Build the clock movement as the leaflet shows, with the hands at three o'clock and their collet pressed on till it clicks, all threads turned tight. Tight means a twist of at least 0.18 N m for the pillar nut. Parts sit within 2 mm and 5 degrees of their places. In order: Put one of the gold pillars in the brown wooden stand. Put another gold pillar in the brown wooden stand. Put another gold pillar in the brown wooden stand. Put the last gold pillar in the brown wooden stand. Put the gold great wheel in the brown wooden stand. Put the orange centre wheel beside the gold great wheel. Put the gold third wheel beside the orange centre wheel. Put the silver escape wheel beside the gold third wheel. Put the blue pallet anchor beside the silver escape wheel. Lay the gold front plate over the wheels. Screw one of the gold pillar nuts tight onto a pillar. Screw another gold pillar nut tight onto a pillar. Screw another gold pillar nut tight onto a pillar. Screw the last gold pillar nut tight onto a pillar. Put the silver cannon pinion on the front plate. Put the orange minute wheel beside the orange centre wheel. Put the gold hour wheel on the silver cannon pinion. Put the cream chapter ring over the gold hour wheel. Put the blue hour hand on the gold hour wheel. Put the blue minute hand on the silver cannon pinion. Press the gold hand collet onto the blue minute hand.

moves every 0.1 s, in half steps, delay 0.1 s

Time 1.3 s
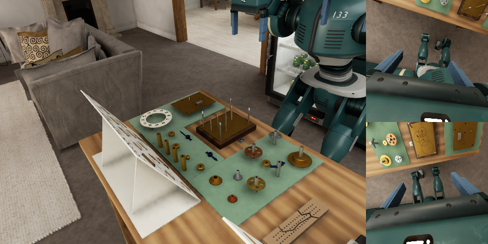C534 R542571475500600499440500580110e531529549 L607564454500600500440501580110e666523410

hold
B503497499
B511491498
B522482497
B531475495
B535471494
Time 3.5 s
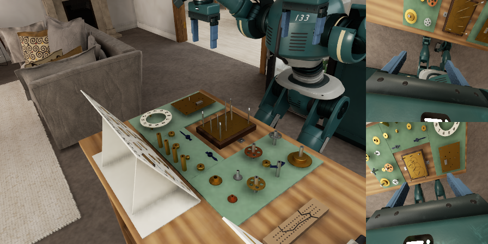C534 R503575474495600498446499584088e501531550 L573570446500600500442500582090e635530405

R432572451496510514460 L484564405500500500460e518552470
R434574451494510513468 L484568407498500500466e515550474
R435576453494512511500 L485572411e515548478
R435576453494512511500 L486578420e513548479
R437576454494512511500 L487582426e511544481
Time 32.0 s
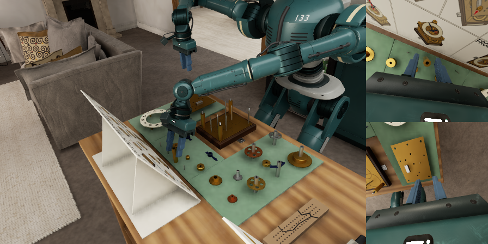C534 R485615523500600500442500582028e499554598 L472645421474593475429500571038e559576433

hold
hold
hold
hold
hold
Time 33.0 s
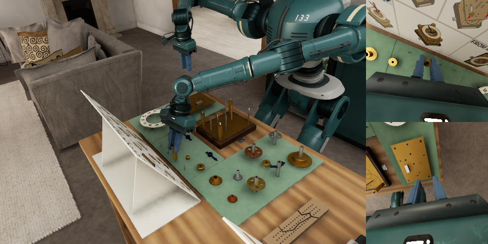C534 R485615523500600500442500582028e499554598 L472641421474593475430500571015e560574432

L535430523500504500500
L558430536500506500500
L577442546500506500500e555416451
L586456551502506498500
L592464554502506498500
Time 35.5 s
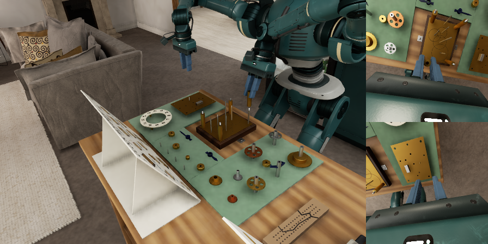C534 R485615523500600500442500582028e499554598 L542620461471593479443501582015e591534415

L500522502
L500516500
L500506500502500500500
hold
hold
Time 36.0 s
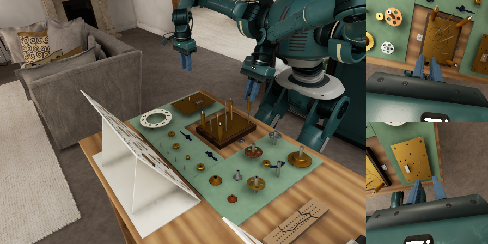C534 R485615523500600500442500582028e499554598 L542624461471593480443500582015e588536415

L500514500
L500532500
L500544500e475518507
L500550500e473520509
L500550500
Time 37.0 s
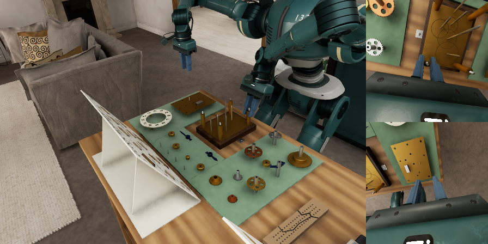C534 R485615523500600500442500582028e499554598 L542640461471593480443500582015e580545416

hold
L500502500500500500517
hold
hold
hold
hold
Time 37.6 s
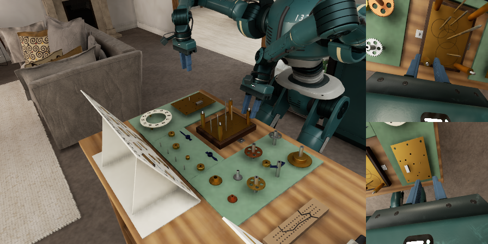C534 R485615523500600500442500582028e499554598 L542641461471593480443500582032e580545416

hold
L500492500
L500474500
L500456500
L500446500
L510448483502500496500
L530454455505500491500
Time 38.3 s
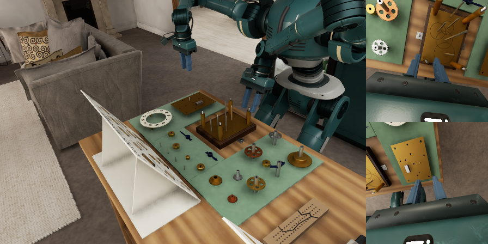C534 R485615523500600500442500582028e499554598 L542634461471593480443500582032e584541415

L547468430510500487500
L557484417510500485500e615508440
L560496411510500485500e616520448
L560504411510500485500e615534452
L560510409510500485500e617560453
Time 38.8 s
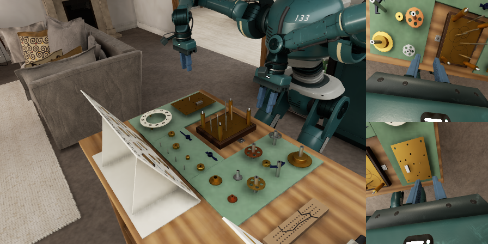C534 R485616523500600500442500582028e499554598 L552626446480597486443500582032e610540401

L558516411510500485500e610578462
L560522411508500483500e600578473
L558526413508500483500e589570485
L550534424508500485500e569562493
L539540445506498489500e540542499
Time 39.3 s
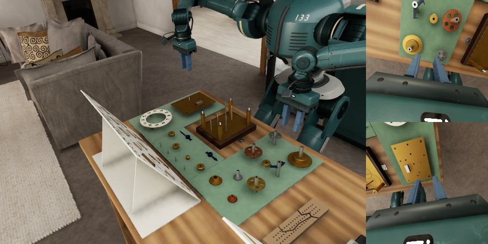C534 R485615523500600500442500582028e499554598 L568630421494600497443499582032e638558392

L522532467503500492500
hold
hold
L500500500
hold
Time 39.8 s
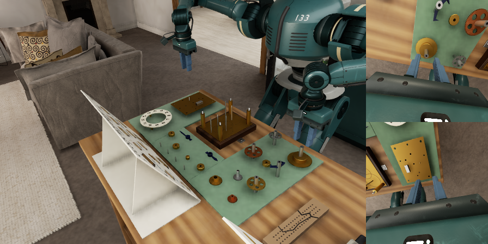C534 R485615523500600500443500582028e499554598 L573636413500600500443499582032e644564392

L500506500
L500518500
L500526498
L500528498e494520497
L500524500
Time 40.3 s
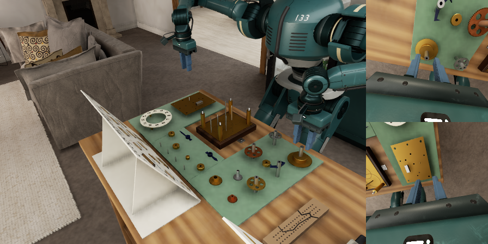C534 R485615523500600500442500582028e499554598 L574640413500600500443500582032e644565392

L500520500
L500514500
hold
hold
hold
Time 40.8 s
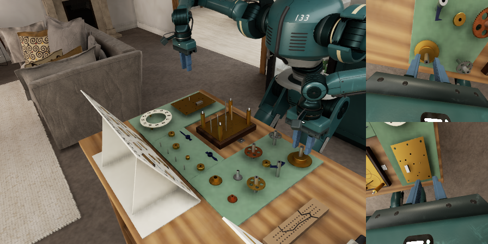C534 R485615523500600500442500582028e499554598 L574644413500600500443500582032e643568391

L500500500498500500468
hold
hold
hold
hold
hold
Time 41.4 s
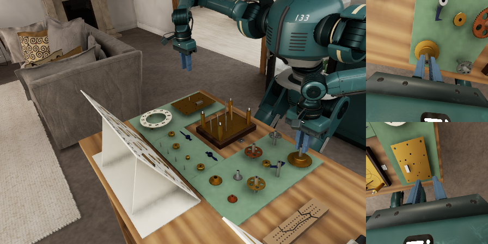C534 R485615523500600500442500582028e499554598 L574644413500600499443501582012e643568391

L500494500
L500484500
L500468500
L500454500
L491442511
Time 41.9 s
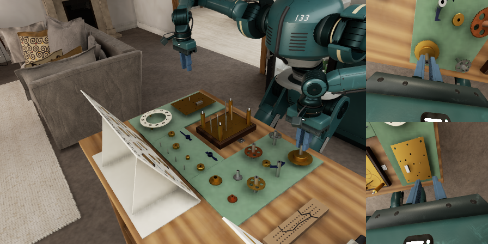C534 R485615523500600500442500582028e499554598 L574640413500600499443500582012e644567392

L474434531
L457434551500500500500
L449442564e427454501
L445450569e419452506
L442456571e414456511
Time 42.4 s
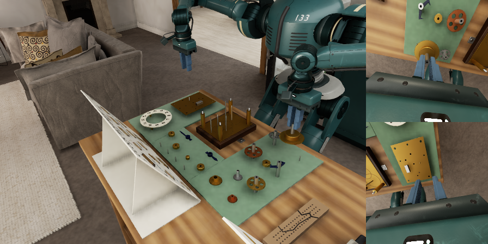C534 R485615523500600500443500582028e499554598 L568626420500600499443501582012e634559392

L440458573e413458517
L440460573e412460523
L440464575e414464529
L440468575e415468535
L440470577e416470542
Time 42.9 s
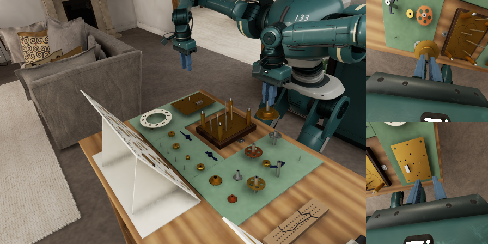C534 R485615523500600500442500582028e499554598 L553615439500600499443501582012e611548397

L438470577e417474548
L438476577e419480552
L438482577e422484554
L442494573e429492553
L450510562e439502549
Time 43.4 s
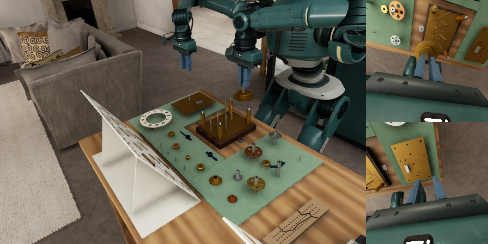C534 R485615523500600500442500582028e499554598 L535608462501600499443501582012e589542410

L466528542e455512533
L486544518e476518511
L498548502e488520498
L500542498e492518497
L500528500
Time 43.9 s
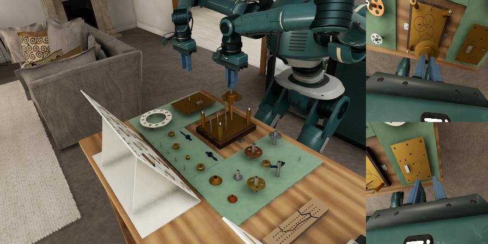C534 R485615523500600500442500582028e499554598 L528616471500600499443501582012e578545418

hold
hold
hold
hold
L500504498
L500510498502500502500
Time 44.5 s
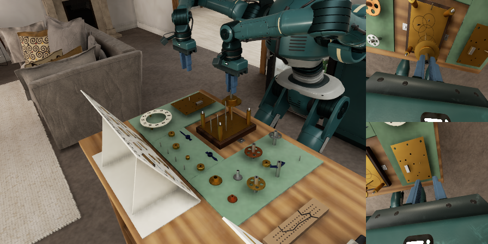C534 R485615523500600500442500582028e499554598 L528619471500600499443501582012e577547418

L502518500
L500520500
L500514500
hold
hold
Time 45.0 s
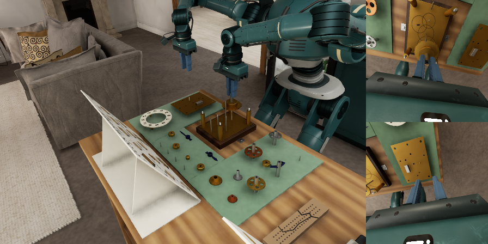C534 R485615523500600500442500582028e499554598 L528623471499600500443500582012e577549417

hold
L500520500
L500542500
L500558500
L500558500
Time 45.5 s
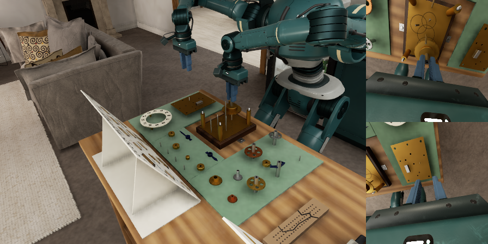C534 R485615523500600500442500582028e499554598 L528629471499600500443500582012e576551417

L500550500
L500536500
L500518500e493502507
Le497494506
hold
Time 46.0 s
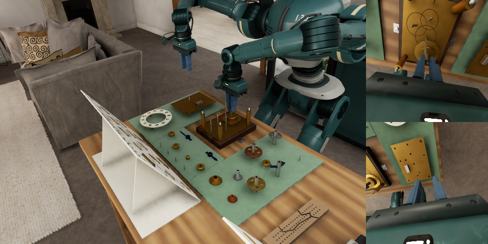C534 R485615523500600500442500582028e499554598 L528639471499600500443500582012e573556417

hold
L500502500500500500521
hold
hold
L500500500
hold
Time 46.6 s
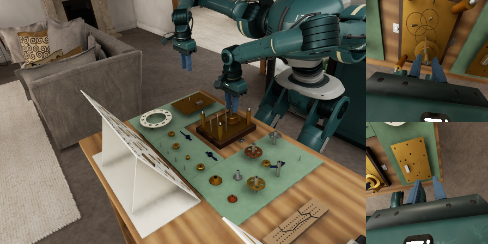C534 R485615523500600500442500582028e499554598 L528639471499600500443500582029e573556417

hold
L500484500
L500458500
L501430496
L503410490
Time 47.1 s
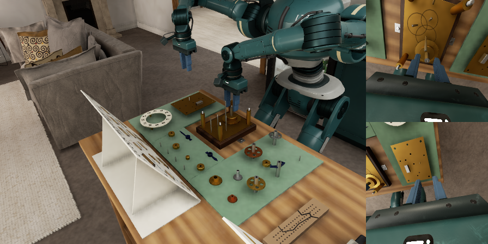C534 R485615523500600500442500582028e499554598 L528635471499600500443500582033e574554417

L506408472
L511418449
L515444427
L520474410e562496456
L521504402e560508455
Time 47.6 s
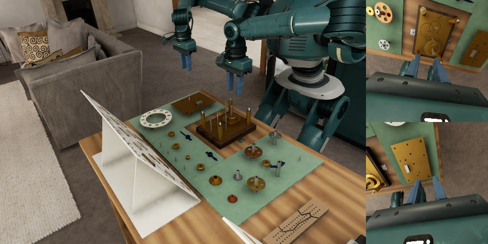C534 R485615523500600500442500582028e499554598 L530614461499600500443499582033e585546411

L521524398
L523540402
L520548408498500498500
L519556416
L516564419
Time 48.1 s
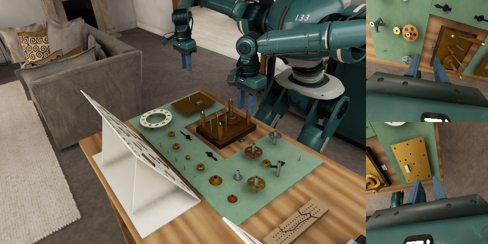C534 R485615523500600500442500582028e499554598 L535621435499600500443500582033e600552399

L515564431e529530482
L512556451
L508540473
L502520488
hold
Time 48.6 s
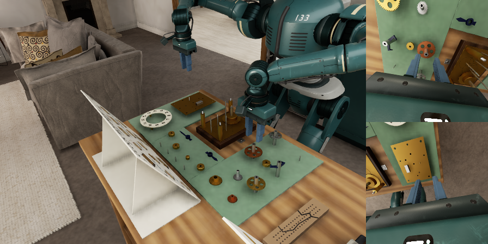C534 R485615523500600500442500582028e499554598 L538634421500600500443500582033e606560395

L500498502
hold
L500506500
L498518500
L500526502
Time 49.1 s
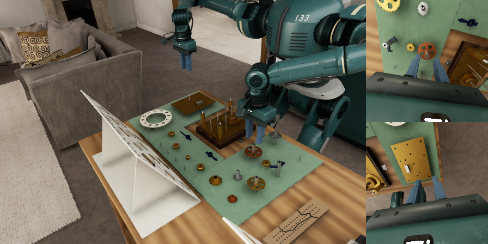C534 R485615523500600500442500582028e499554598 L538636420500600500443500582033e606560395

L500528502
L500524500
L500520500
L500514500
hold
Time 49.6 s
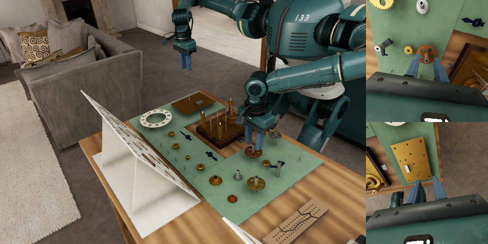C534 R485615523500600500442500582028e499554598 L538642420500600500443500582033e605563395

hold
hold
L500500500500500498468
hold
hold
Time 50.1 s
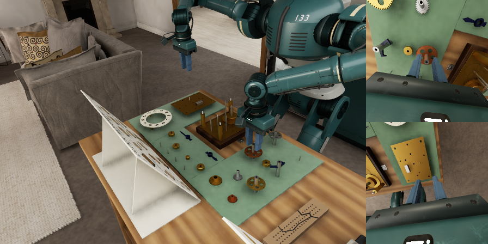C534 R485615523500600500442500582028e499554598 L538643420500600500443500582022e605564395

hold
hold
hold
L500494500
L500484500
L500470500
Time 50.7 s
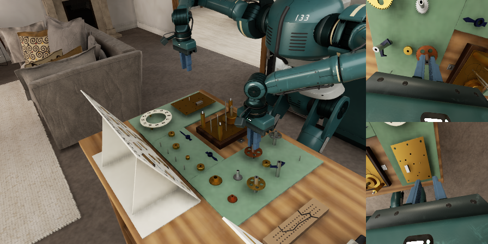C534 R485615523500600500442500582028e499554598 L538643420501600500443501582011e604563395

L500456500
L494442511e501470506
L486432532e493462511
L477432553500500500500e473464519
L471436565e465466524
